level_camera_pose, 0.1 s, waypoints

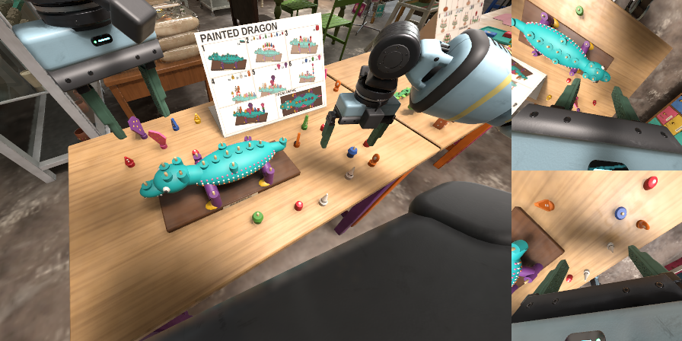R 231 353 359, 0 100 -1, 100 0 6, 110. L -168 185 237, 0 100 0, -70 0 -71, 59. Base. Camera 472, 0 80 60, 100 0 0
R558588340500600499600500506110 L458546309500600500430500429059 B500500500

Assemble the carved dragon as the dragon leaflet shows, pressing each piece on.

L452552313501600500444500417033
